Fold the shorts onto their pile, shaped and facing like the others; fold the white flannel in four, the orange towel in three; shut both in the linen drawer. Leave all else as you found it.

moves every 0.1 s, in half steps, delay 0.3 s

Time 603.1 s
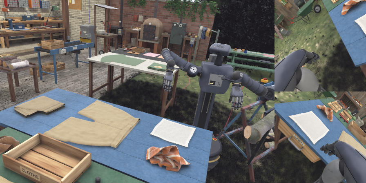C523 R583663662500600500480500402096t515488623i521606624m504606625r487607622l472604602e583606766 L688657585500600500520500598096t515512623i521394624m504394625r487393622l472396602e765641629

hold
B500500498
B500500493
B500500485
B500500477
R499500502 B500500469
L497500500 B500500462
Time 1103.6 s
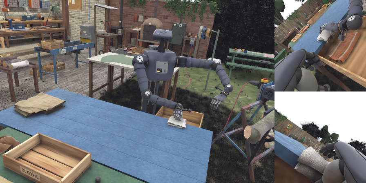C523 R601711602481557420487418444080t515500624i521595625m504595625r488596622l473593608e536684665 L682693642479597485578526557053t515487624i521420625m504419625r488419622l472417609e703620731

R500494503t500505500i500495500m500495500r500495500l500495500
R500496503t500505500i500495500m500495500r500495500l500496500
R500496503t500505500i500495500m500495500r500495500l500495500
R502494504t500505500i500495500m500495500r500495500l500495500
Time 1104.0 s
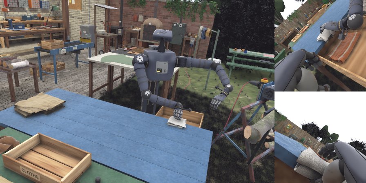C523 R601710603481557420487418444066t515507624i521588625m504588625r488589622l473586609e536684665 L682693642479597485578526558053t515487624i521420625m504419625r488419622l472417609e703620731

R501494506t500504500i500495500m500495500r500495500l500495500
R499494504t500504500i500495500m500495500r500495500l500495500
R500496503t500504500i500495500m500495500r500495500l500495500
R500496503t500504500i500495500m500495500r500495500l500495500
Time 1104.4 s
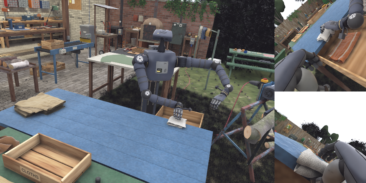C523 R602709604481557420487418444054t515513624i521582625m504582625r488583622l473580609e536684665 L682693642479597485578526557053t515487624i521420625m504419625r488419622l472417609e703620731

R500494503t500504500i500495500m500495500r500495500l500495500
R500494503t500504500i500495500m500495500r500495500l500495500
R500496503t500504500i500495500m500495500r500495500l500495500
R502496504t500504500i500495500m500495500r500495500l500495500
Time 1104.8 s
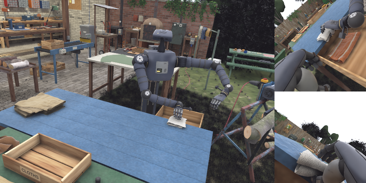C523 R602709604481557420487418444045t515516624i521577625m504577625r488578622l473575609e536684665 L682693642479597485578526557053t515487624i521420625m504419625r488419622l472417609e703620731

R501494506t500504500i500495500m500495500r500495500l500495500
R499494504t500504500i500495500m500495500r500495500l500495500
R499496502t500504500i500494500m500495500r500495500l500495500
R498496499t500504500i500494500m500495500r500495500l500495500
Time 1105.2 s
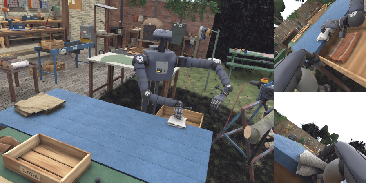C523 R602708605481557420487418444034t515521624i521570625m504570625r488571622l472568609e536684665 L682693642479597485578526557053t515487624i521420625m504419625r488419622l472417609e703620731

R498494496t500505500i500494500m500495500r500495500l500495500
Rt500505500i500494500m500495500r500495500l500495500
R497500498t500505500i500494500m500495500r500495500l500495500
R497502498t500506500i500493500m500494500r500495500l500495500
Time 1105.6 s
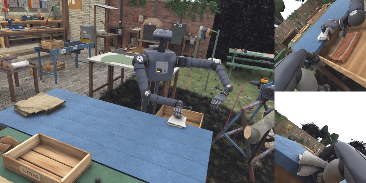C523 R602706606481557420487418444024t515525624i521564626m504564625r488565622l472562609e535684665 L682693642479597485578526557053t515487624i521420625m504419625r488419622l472417609e703620731

R498504499t500506500i500493500m500494500r500495500l500495500
R499506502t500507499i500491499m500494499r500495500l500495500
R500504503t500503499i500490498m500493499r500495500l501495500
Ri500492498m500493499r500494500
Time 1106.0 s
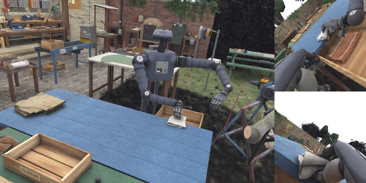C523 R602706605481557420487418444015t515529625i521558626m504559626r488559622l472555609e535684664 L682693642479597485578526557053t515487624i521420625m504419625r488419622l472417609e703620731

Ri499495499m500493499r500494500
Rt500507499i499496499r500494499
Rt502524494i498488496m500495497
Rt504540485i498479491m500491494
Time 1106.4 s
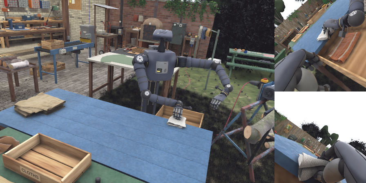C523 R602707605481557420487418444012t515527626i522554627m504554626r488554622l472550609e535684665 L682693642479597485578526557053t515487624i521420625m504419625r488419622l472417609e703620731

Rt506550475i497473486m501487492
Rt506547476
Ri497473486
Rt506546476
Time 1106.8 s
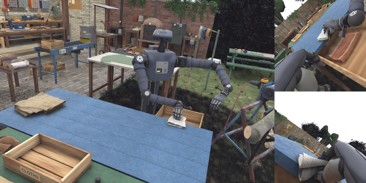C523 R602707605481557420487418444009t514527625i521552626m504552626r488548622l473549609e535684665 L682693642479597485578526557053t515487624i521420625m504419625r488419622l472417609e703620731

Rt506547476m504486493
hold
hold
R497492498i496472485
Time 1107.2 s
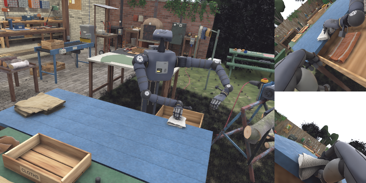C523 R602707605481557420487418444006t515530625i522552626m501551626r488548622l473549609e535684665 L682693642479597485578526557053t515487624i521420625m504419625r488419622l472417609e703620731

R496482495m502485492
R495470489503500500500
R496462488r500499500
R495456489503498500500e487484476
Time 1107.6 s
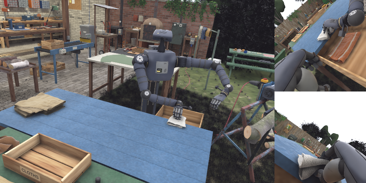C523 R601706605481557420487418444006t515531625i522552626m503552626r488548622l473549609e535684665 L682693642479597485578526557053t515487624i521420625m504419625r488419622l472417609e703620731

R495452494503496500500e486482475
R498446496503494500500e482484477
R501442498503490500500e483486479
R502444501503490500500e482486477
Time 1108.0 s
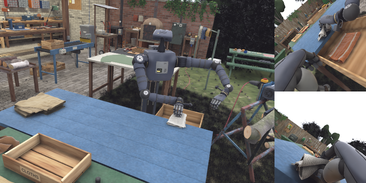C523 R601697603482559421487419443006t516531625i522553626m505552627r487548622l473549609e532682661 L682693642479597485578526557053t515487624i521420625m504419625r488419622l472417609e703620731

R503448502503488500500
R505460503503486500500
R507474507506482499500
R511484515504480501500
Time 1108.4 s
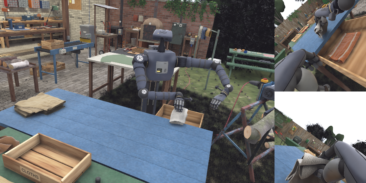C523 R601687602487560421490420440006t516531625i522553626m505552627r488547622l473549609e528679656 L682693642479597485578526557053t515487624i521420625m504419625r488419622l472417609e703620731

R517488521503476500500
R523490530503474500500
R527490538504474501500
R529492542504476501500e493494495
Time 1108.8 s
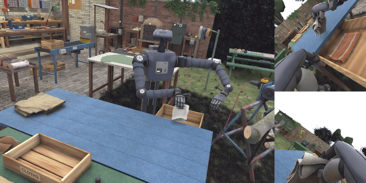C523 R603681604496563422498422437006t517531625i522553626m505551626r488547622l473549609e524677653 L682693642479597485578526557053t515487624i521420625m504419625r488419622l472417609e703620731

R529494542504476501500
R529496539504474501500
R527498538504474501500
R526500535504474501500
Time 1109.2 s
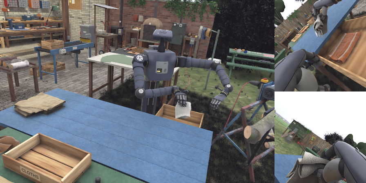C523 R610679613512565425512424436006t518531625i522553626m505551626r488547622l473549609e521677653 L682693642479597485578526557053t515487624i521420625m504419625r488419622l472417609e703620731

R526500533504474501500
R524502529503476502500
R523504526502476501500e490490490
R523508526502474501500e488490489
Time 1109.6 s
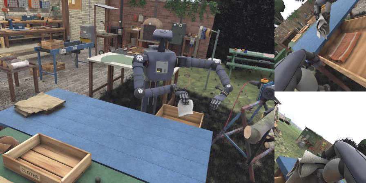C523 R616678621524567430523426437006t518531625i522553626m505551626r488547622l473549609e520676652 L682693642479597485578526558053t515487624i521420625m504419625r488419622l472417609e703620731

R525508527503474502500e490492490
R525510527504474501500e490492493
R523512526504474501500t502546475e490490493
R523514526503474502500
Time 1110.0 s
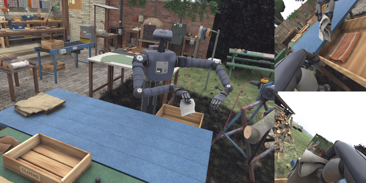C523 R621679627536569437535427441006t519531625i522553626m505550626r488547622l473549609e517675651 L682693642479597485578526557053t515487624i521420625m504419625r488419622l472417609e703620731

R524514524502474501500
R523514523502474501500
R522516525503474502500
R523516526503476502500
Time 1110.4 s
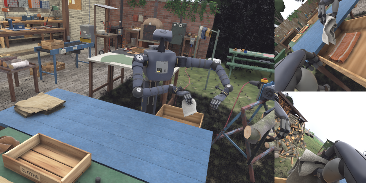C523 R628682634547571447548429448005t520531625i522553626m505550626r488547622l473549609e516673649 L682693642479597485578526557053t515487624i521420625m504419625r488419622l472417609e703620731

R523518526502476501500e500488490
R523524526502474501500
R523528526503474502500
R522530528502474504500
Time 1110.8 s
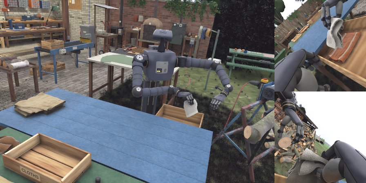C523 R633686640555572458558431457005t521531625i522553626m505549625r488547622l473549609e514672648 L682693642479597485578526557053t515487624i521420625m504419625r488419622l472417609e703620731

R522534528500474503500
R518538520502476501500
R514540515503476502500
R509540511502480504500
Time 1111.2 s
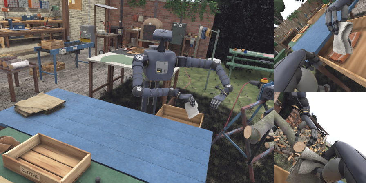C523 R639692646560574470566432468005t521531625i522553626m505548625r488547622l473549609e515670647 L682693642479597485578526557053t515487624i521420625m504419625r488419622l472417609e703620731

R506542509500486503500e505504503
R505542506500490503500
R505540503500492503500
R502534504500494503500
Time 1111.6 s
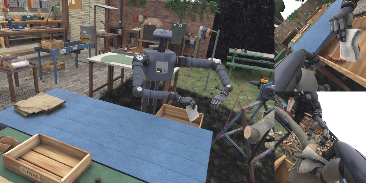C523 R642701650563575480572434478005t522531625i522553626m505548625r488547622l473549609e515671647 L682693642479597485578526558053t515487624i521420625m504419625r488419622l472417609e703620731

R500526503500496503500
R500514500
hold
hold
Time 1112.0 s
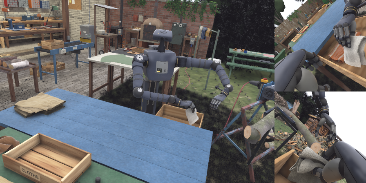C523 R643710651563576484574435482005t522531625i522553626m505548625r488547622l473549609e516674650 L682693642479597485578526558053t515487624i521420625m504419625r488419622l472417609e703620731

hold
hold
hold
hold
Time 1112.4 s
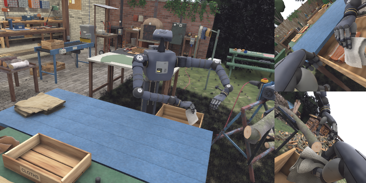C523 R643711651562577484574436482005t522531625i522553626m505548625r488547622l473549609e516675650 L682693642479597485578526558053t515487624i521420625m504419625r488419622l472417609e703620731

hold
hold
hold
hold
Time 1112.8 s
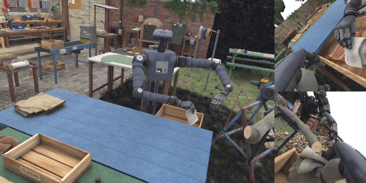C523 R643711651562577484574436482005t522531625i522553626m505548625r488547622l473549609e516675650 L682693642479597485578526557053t515487624i521420625m504419625r488419622l472417609e703620731

hold
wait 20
R500504500
R500510500500498503500
R499512502
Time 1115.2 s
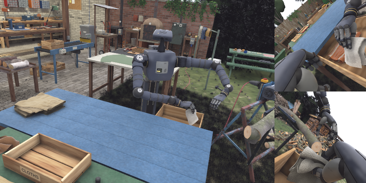C523 R643711650562577484574436482005t522531625i522553626m505548625r488547622l473549609e516675650 L682693642479597485578526557053t515487624i521420625m504419625r488419622l472417609e703620731

R499510502
R499512502502500501500
R500512500
R499510502
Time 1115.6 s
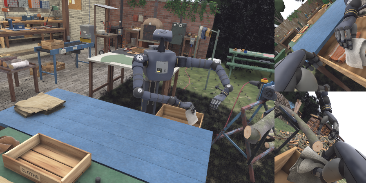C523 R643713651562577485575437482005t522530625i522553626m505548625r488547622l473549609e517675651 L682693642479597485578526557053t515487624i521420625m504419625r488419622l472417609e703620731

R499510502
R497510500500500503500
R499512502
R499510502
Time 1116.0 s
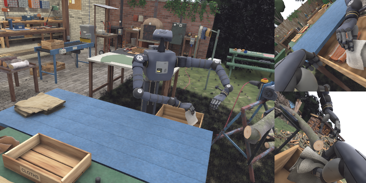C523 R643715651561578485575437482005t522530625i522553626m505548625r488547622l473549609e517676652 L682693642479597485578526557053t515487624i521420625m504419625r488419622l472417609e703620731

R499512502
R497510500500498503500
R496510502
R497510500
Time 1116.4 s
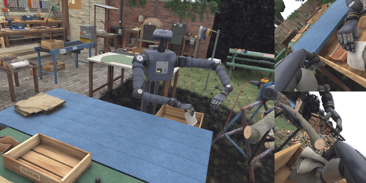C523 R642718651561578485576438482005t522530625i522553626m505548625r488547622l473549609e517678653 L682693642479597485578526557053t515487624i521420625m504419625r488419622l472417609e703620731

R497512500t500547475
R496510502500500503500
R495510504
R495508504500500503500
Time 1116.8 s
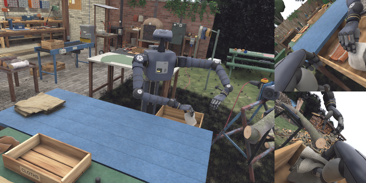C523 R642720651560579486577439482005t522530625i522553626m505548625r488547622l473549609e517678654 L682693642479597485578526557053t515487624i521420625m504419625r488419622l472417609e703620731

R495510504
R493508503500500503500
R492508504
R493508503502500501500
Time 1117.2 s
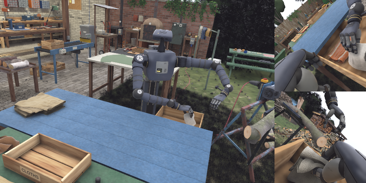C523 R641722652558580486578440482005t522530625i522553626m505548625r488547622l473549609e516679654 L682693642479597485578526557053t515487624i521420625m504419625r488419622l472417609e703620731

R492510504502500501500e498496496
R493508503500500503500e499494494
R493506503e498498496
R493508503500500503500
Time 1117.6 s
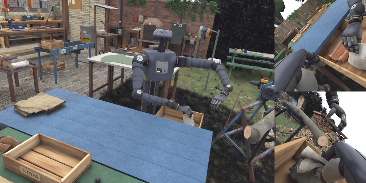C523 R639724653557581487578441481005t522530625i522553626m505548625r488547622l473549609e515679655 L682693642479597485578526557053t515487624i521420625m504419625r488419622l472417609e703620731

R492508504500500503500
R492508504
R492508504500500503500
R493508503502500504500
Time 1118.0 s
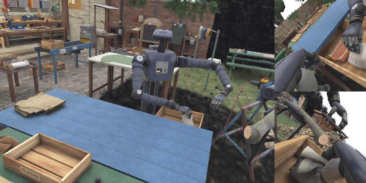C523 R638726653556582486579442481005t522530625i522552626m505548625r488547622l473549609e515679654 L682693642479597485578526558053t515487624i521420625m504419625r488419622l472417609e703620731

R493508503
R493508503500498503500
R492508504500500503500
R493508503500500503500
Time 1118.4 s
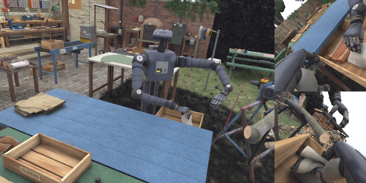C523 R636728654555583487580444481005t522530625i522552626m505548624r488547622l473549609e514679654 L682693642479597485578526557053t515487624i521420625m504419625r488419622l472417609e703620731

R492508504500500503500
R493506503500500503500
R492508504502500504500
R492508504
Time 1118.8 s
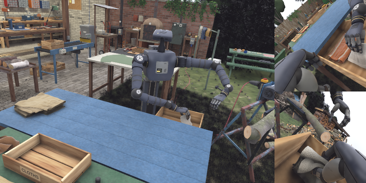C523 R635730655553584487581445481005t522530625i522552626m505548624r488547622l473549609e513679654 L682693642479597485578526557053t515487624i521420625m504419625r488419622l472417609e703620731

R492508504500500503500
R493508503500500503500
R492506501500500503500
R492506501502500504500
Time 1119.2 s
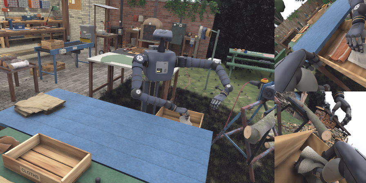C523 R633731656552585488582447480005t522530625i522552626m505547624r488547622l473549609e513679654 L682693642479597485578526558053t515487624i521420625m504419625r488419622l472417609e703620731

R492508504
R492508504499500504500
R492508504499500504500
R493506503
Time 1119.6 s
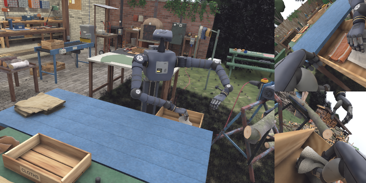C523 R631733656550586488583449480005t522530625i522552626m505547624r488547622l473549609e512679654 L682693642479597485578526557053t515487624i521420625m504419625r488419622l472417609e703620731

R493508503502498504500
R493508503
R493508503502500504500
R491508503
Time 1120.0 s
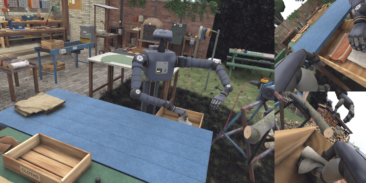C523 R630735657548587488584450480005t522530625i522552626m505547624r488547622l473549609e511679654 L682693642479597485578526557053t515487624i521420625m504419625r488419622l472417609e703620731

R492506504500500503500
R492508504499500504500
R492506504501500506500
R493506503
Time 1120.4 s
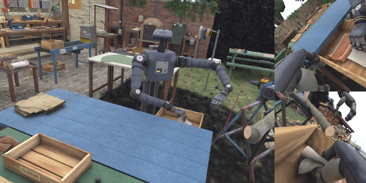C523 R628737658546588489586453480005t522530625i522552626m505547624r488547622l473549609e511678653 L682693642479597485578526557053t515487624i521420625m504419625r488419622l472417609e703620731

R493508503500500503500
R492508504502500504500
R491506503502500504500
R492506501
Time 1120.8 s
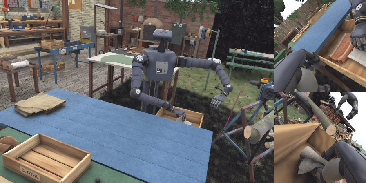C523 R627738658544589490587455479005t522530625i522552626m505547624r488547622l473549609e511677653 L682693642479597485578526557053t515487624i521420625m504419625r488419622l472417609e703620731

R492508504500500503500
R494508505501500506500e505492493
Re506490492
hold
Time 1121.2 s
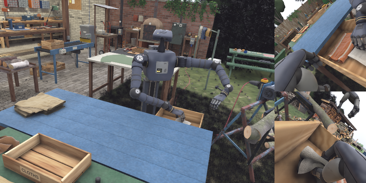C523 R625740659542590490588457479005t522530625i522552626m505547624r488547622l473549609e510677653 L682693642479597485578526557053t515487624i521420625m504419625r488419622l472417609e703620731

hold
hold
R498500499500500500500t499545477i496474487m500491495r500501500l499501500
Rt497529488i499490495m499504499r499510501l496511502
R497500500500500500500t494500498i500515500m499523502r498527502l497524502
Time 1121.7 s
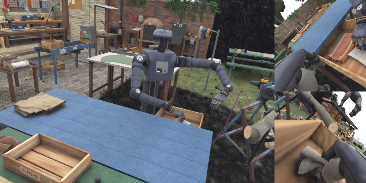C523 R624741660540591490588458479004t522530625i522552626m505547624r488547622l473549609e510676652 L682693642479597485578526558053t515487624i521420625m504419625r488419622l472417609e703620731

Rt493482499i499527500m499533502r500530501l500531500
R499498502t493476500i498524499m501526500r501521499l503524498
R499498502t496476499i498523497m501518499r502509498
R497498500t499492499i500509498m501506499r501507499l502506499
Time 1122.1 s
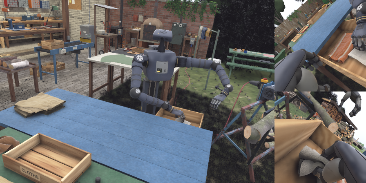C523 R624741660541591490588458479009t521532624i522557627m503555625r487557623l469559611e510677652 L682693642479597485578526557053t515487624i521420625m504419625r488419622l472417609e703620731

Rt501500500i500502500
Rt501503501
R499498502i500498501
hold
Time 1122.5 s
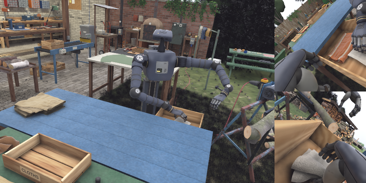C523 R623740660541591490588458479061t514508624i520585624m504583625r488579622l472583609e510677652 L682693642479597485578526557053t515487624i521420625m504419625r488419622l472417609e703620731

R497500500t500501500
R497500500
R497498500
R497498500500500497500
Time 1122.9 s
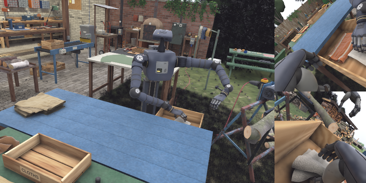C523 R623740660541591490588458479057t515511625i521582626m504583625r488583622l473585609e509676652 L682693642479597485578526557053t515487624i521420625m504419625r488419622l472417609e703620731

hold
R499500502500500500500
R500498500
R499498502
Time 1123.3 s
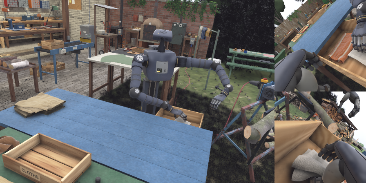C523 R623740660541591490588458479056t515511625i521582626m504583625r488583622l473585609e508677652 L682693642479597485578526557053t515487624i521420625m504419625r488419622l472417609e703620731

R497498500
hold
hold
hold
